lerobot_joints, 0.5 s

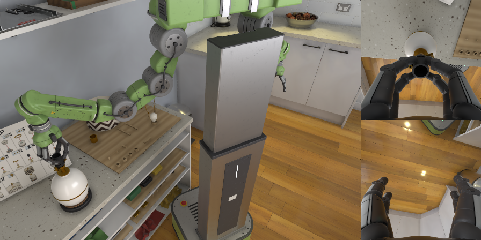R joints 66 -7 31 88 59 -147 -52, 232 -541 939, 0 0 -100, 71 71 0, 126, tips 18 -74 147, 18 74 147, -18 74 147, -18 -74 147. L joints 91 20 33 63 112 157 145, 72 701 1036, 0 0 -100, 56 -83 0, 13, tips 19 14 147, 18 -15 147, -18 -15 147, -18 17 146. Torso joints 830. Base. Camera -762 536 1734, 72 -32 -61, -42 -90 -3
{"right_j1.pos": 66.2, "right_j2.pos": -6.7, "right_j3.pos": 30.5, "right_j4.pos": 88.1, "right_j5.pos": 59.2, "right_j6.pos": -146.7, "right_j7.pos": -52.1, "right_grip.pos": 100, "right_thumb_x.pos": 18.4, "right_thumb_y.pos": -73.8, "right_thumb_z.pos": 146.7, "right_index_x.pos": 18.4, "right_index_y.pos": 73.7, "right_index_z.pos": 146.7, "right_middle_x.pos": -18.4, "right_middle_y.pos": 73.7, "right_middle_z.pos": 146.7, "right_ring_x.pos": -18.4, "right_ring_y.pos": -73.7, "right_ring_z.pos": 146.7, "left_j1.pos": 91.0, "left_j2.pos": 19.8, "left_j3.pos": 33.1, "left_j4.pos": 63.3, "left_j5.pos": 111.8, "left_j6.pos": 157.4, "left_j7.pos": 144.8, "left_grip.pos": 10, "left_thumb_x.pos": 18.7, "left_thumb_y.pos": 14.2, "left_thumb_z.pos": 146.7, "left_index_x.pos": 18.4, "left_index_y.pos": -15.0, "left_index_z.pos": 147.4, "left_middle_x.pos": -18.4, "left_middle_y.pos": -15.1, "left_middle_z.pos": 147.0, "left_ring_x.pos": -18.4, "left_ring_y.pos": 16.5, "left_ring_z.pos": 146.3, "t1.pos": 829.7, "forward.pos": 0.0, "left.pos": 0.0, "turn_left.pos": 0.0}

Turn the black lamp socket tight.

{"right_j1.pos": 66.2, "right_j2.pos": -6.7, "right_j3.pos": 30.5, "right_j4.pos": 88.1, "right_j5.pos": 59.2, "right_j6.pos": -146.8, "right_j7.pos": -52.0, "right_grip.pos": 100, "right_thumb_x.pos": 18.4, "right_thumb_y.pos": -73.8, "right_thumb_z.pos": 146.7, "right_index_x.pos": 18.4, "right_index_y.pos": 73.6, "right_index_z.pos": 146.7, "right_middle_x.pos": -18.4, "right_middle_y.pos": 73.6, "right_middle_z.pos": 146.7, "right_ring_x.pos": -18.4, "right_ring_y.pos": -73.6, "right_ring_z.pos": 146.7, "left_j1.pos": 90.9, "left_j2.pos": 16.2, "left_j3.pos": 41.7, "left_j4.pos": 56.1, "left_j5.pos": 117.1, "left_j6.pos": 151.1, "left_j7.pos": 102.7, "left_grip.pos": 0, "left_thumb_x.pos": 18.1, "left_thumb_y.pos": 4.6, "left_thumb_z.pos": 146.5, "left_index_x.pos": 18.4, "left_index_y.pos": -15.2, "left_index_z.pos": 146.2, "left_middle_x.pos": -18.4, "left_middle_y.pos": -4.8, "left_middle_z.pos": 147.0, "left_ring_x.pos": -18.4, "left_ring_y.pos": 15.0, "left_ring_z.pos": 146.7, "t1.pos": 829.7, "forward.pos": 0.0, "left.pos": -0.1, "turn_left.pos": 0.0}
